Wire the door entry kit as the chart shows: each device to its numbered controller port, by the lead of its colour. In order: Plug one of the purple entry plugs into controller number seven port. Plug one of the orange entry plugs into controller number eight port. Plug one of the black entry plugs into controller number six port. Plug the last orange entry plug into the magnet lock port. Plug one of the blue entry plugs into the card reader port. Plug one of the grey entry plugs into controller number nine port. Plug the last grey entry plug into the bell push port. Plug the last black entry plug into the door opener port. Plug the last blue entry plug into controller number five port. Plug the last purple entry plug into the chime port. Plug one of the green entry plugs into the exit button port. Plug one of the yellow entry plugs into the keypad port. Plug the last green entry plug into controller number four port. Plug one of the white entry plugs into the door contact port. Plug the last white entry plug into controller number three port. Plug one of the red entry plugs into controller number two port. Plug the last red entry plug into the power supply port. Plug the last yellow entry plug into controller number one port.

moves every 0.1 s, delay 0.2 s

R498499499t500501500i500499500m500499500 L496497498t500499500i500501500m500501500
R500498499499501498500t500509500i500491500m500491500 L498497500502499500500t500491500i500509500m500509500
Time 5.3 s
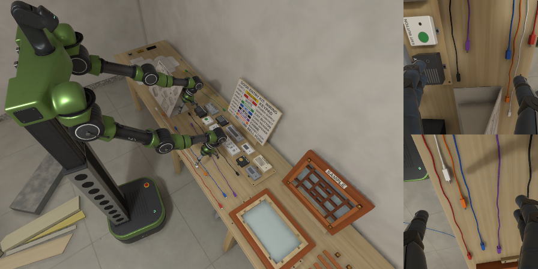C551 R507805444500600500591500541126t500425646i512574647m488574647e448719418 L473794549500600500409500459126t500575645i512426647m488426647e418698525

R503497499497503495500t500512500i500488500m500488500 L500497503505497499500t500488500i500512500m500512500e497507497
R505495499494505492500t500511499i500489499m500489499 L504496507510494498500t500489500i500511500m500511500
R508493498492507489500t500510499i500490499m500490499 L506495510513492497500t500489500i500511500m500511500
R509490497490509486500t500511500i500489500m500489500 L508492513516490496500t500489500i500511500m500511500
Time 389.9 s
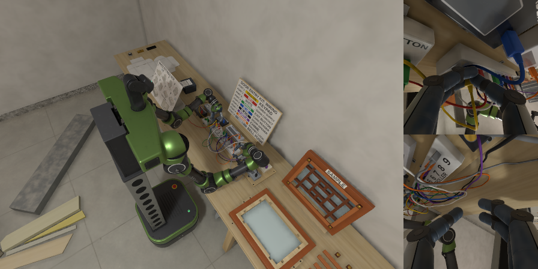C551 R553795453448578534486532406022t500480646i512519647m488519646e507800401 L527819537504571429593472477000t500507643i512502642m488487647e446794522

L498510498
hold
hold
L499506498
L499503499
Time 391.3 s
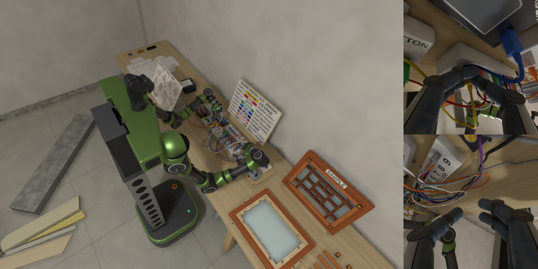C551 R554795453448578534486532406022t500480646i512519647m488519646e507800401 L527819537504571430594473477000t500506643i512502642m488486648e446794521

L498510498
hold
L499510498
hold
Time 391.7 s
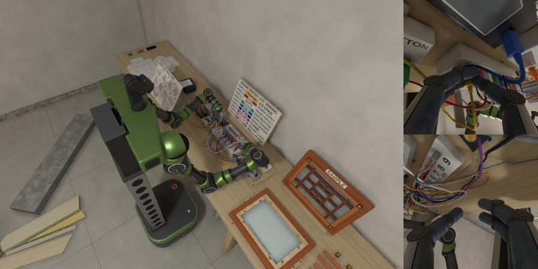C551 R553795453448578535486532406022t500480646i512519647m488519646e507800401 L527819537504571430593472477000t500506643i512502642m488486648e446794521

hold
L498507498
L498505498
L498501499
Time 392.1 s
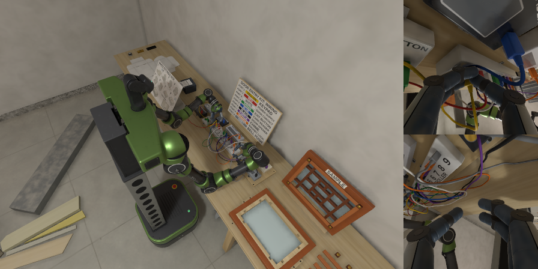C551 R553795453448578534486532406022t500480646i512519647m488519646e507800401 L527820537504571430593472477000t500507643i512502642m488487648e446794522

L499499500
L499497500
hold
hold
hold
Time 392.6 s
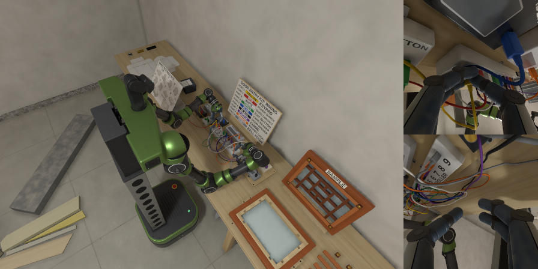C551 R554795453448578534486532406022t500480646i512519647m488519646e507801401 L527820537503571430594473477000t500506643i512502642m488486648e446794521

R499493500 Lt500481489i500506496m500523489
R499486500 Lt500494496i500496501m500512494
R499480500 L499499500t500508501i500483504m500500498
R498478499 Lt500513503i500481505m500495499
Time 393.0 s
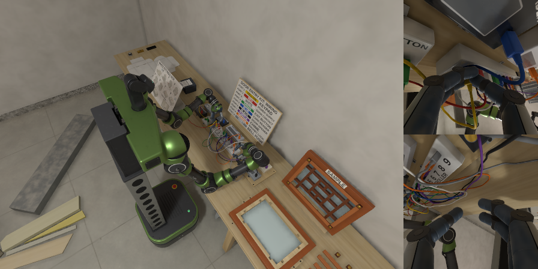C551 R554794453448578534486532406022t500480646i512519647m488519646e508800401 L527819537503571430594473477000t500506643i512502642m488486648e446794521

R498479499 L499500500t500514503i500479505m500495499
R499482499 L498500500t500509501i500482503m500495499
R499488500 L498494505t500503500i500483503m500498500
L496485510i500483503
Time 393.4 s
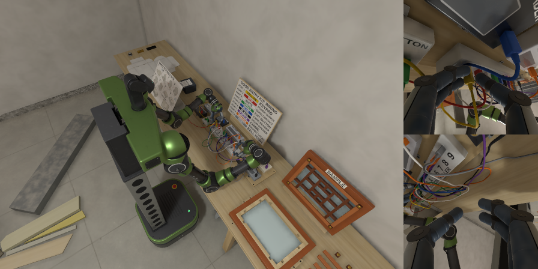C551 R553787453448578534486532406022t500480646i512519647m488519646e511798402 L527819537504571430593472477017t500519646i512489644m488482647e446794522

L493473516t500499500i500486503m500501500
R499499500 L488463520i500500501m500501500
L477457519i500507500
L467456517i500508499
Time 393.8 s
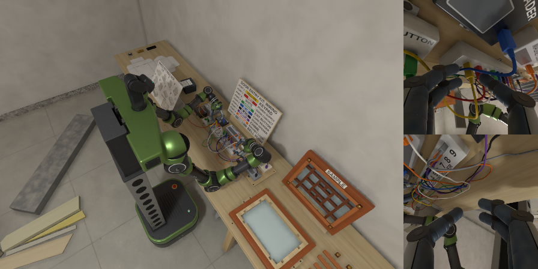C551 R553785453448578534486532406022t500480646i512519647m488519646e512798402 L526813541504571430593473477027t500521645i512472647m488480647e447792525

L460459512
L459462510
L462467508
L466471507i500501500
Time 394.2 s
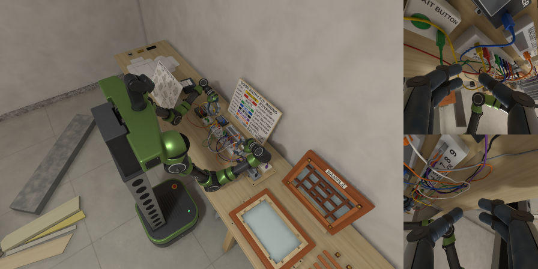C551 R553785453448578534486532406022t500480646i512519647m488519646e512798402 L516799547504571430593473478023t500520645i512480647m488481647e443792528

L472477505
L478481504
L486488502
hold
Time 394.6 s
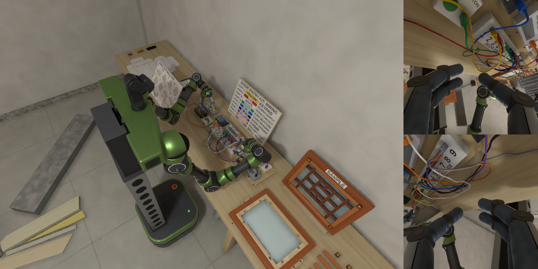C551 R553785453448578534486532406022t500480646i512519647m488519646e512798402 L505790549504571430593473477022t500520645i512481647m488481647e440793530

hold
hold
hold
hold
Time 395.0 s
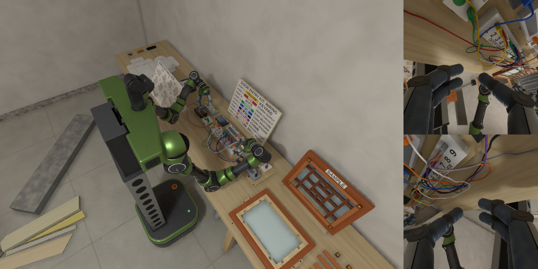C551 R553785453448578534486532406022t500480646i512519647m488519646e512798402 L502788550504571430593473477022t500520645i512481647m488481647e439792530

hold
hold
hold
hold
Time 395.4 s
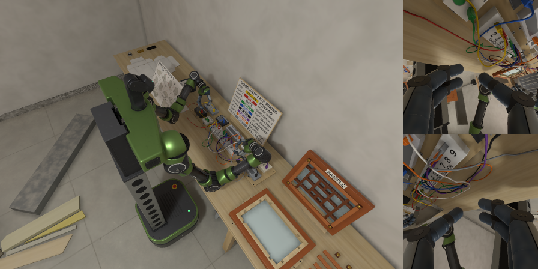C551 R553785453448578534486532406022t500480646i512519647m488519646e512798402 L502788550504571430593473477022t500520645i512481647m488481647e439792530

hold
hold
hold
hold
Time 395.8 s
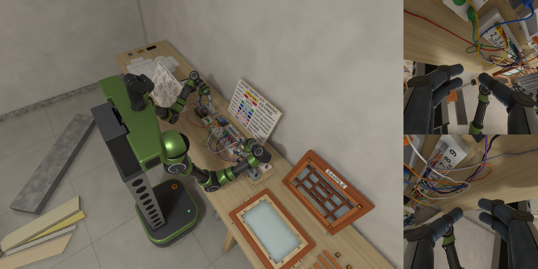C551 R553785453448578534486532406022t500480646i512519647m488519646e512798402 L503788550504571430593473477022t500520645i512481647m488481647e439792530

done
